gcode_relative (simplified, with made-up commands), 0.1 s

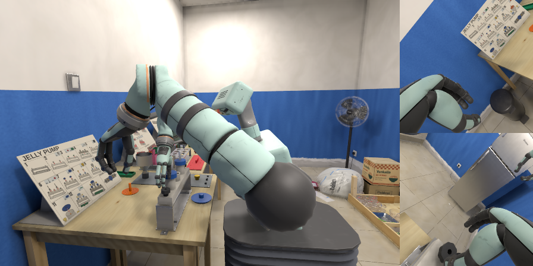R 412 145 180, 0 0 -100, 0 100 0, 60, tips 15 6 105, 18 79 105, 4 78 105. L 435 390 309, 0 1 -100, -100 9 0, 20, tips 12 -23 104, 17 -56 106, 3 -55 105. Base. Camera 190 802 467, 15 -97 -18, -99 -15 -2

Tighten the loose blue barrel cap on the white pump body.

T1 G91 G1 X6.0 Y-2.9 Z-0.1 A0.0 B0.0 C0.0 S63.4
T1 M100 (thumb) -0.8 -1.1 -0.4
